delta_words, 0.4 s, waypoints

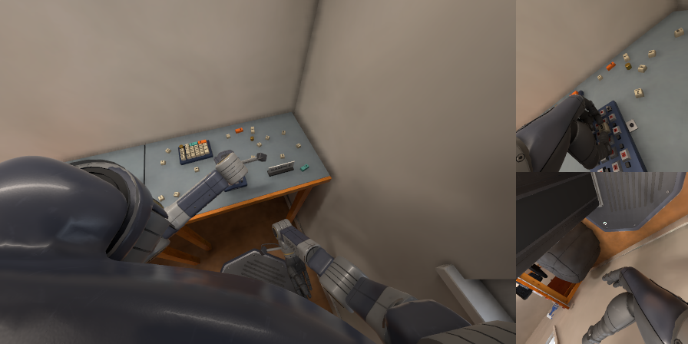R 167 782 -48, 34 -27 -90, 12 96 -24, 96, tips 15 -12 123, 21 106 124, 4 106 125, -13 107 122, -28 104 102. L -103 610 381, -2 100 6, 36 6 -93, 5, tips 18 -31 107, 18 -59 109, 7 -44 66, -10 -42 59, -21 -40 54. Base. Camera 1438, 0 86 52, 100 0 0

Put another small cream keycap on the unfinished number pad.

R right 0 L down 3 tipaway 0 close 5t500497498i500504498m500500500r500501500l501500501 B500500500
